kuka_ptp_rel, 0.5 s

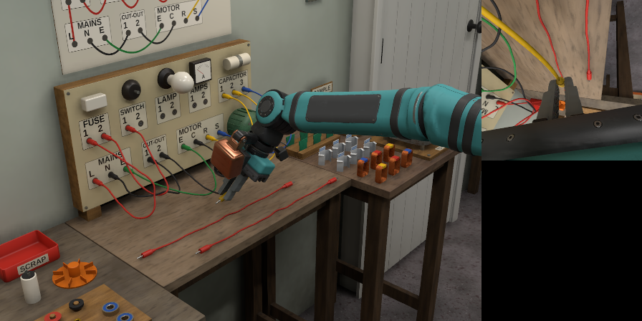R joints 26 8 95 31 59 -107, 776 -237 104, 49 25 -83, -84 40 -37, 10. Base. Camera 294 852 723, 34 -84 -41, -93 -37 -3

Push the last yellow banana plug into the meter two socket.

PTP_REL {A1 -6.70, A2 -3.49, A3 2.11, A4 -34.72, A5 -18.32, A6 25.11}
GRIP(0.2)
